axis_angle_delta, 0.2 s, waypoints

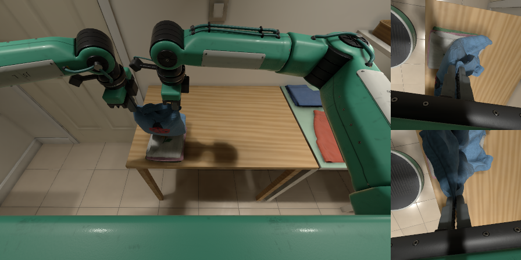R 508 66 327, 17 4 -98, 98 -1 17, 4. L 513 210 312, 18 -3 -98, 98 -4 18, 4. Base. Head 0 53. Camera 130 2 693, 60 0 -80, 0 -100 0

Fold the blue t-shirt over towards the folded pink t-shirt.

right position: -1.7 0.0 -1.7; rotation: -0.04 0.95 0.31 1.6; gripper: 0.0
left position: -1.6 0.0 -1.7; rotation: -0.04 1.00 0.00 1.6; gripper: 0.2
base: 0.0 0.0 0.0
head: -0.1 0.0
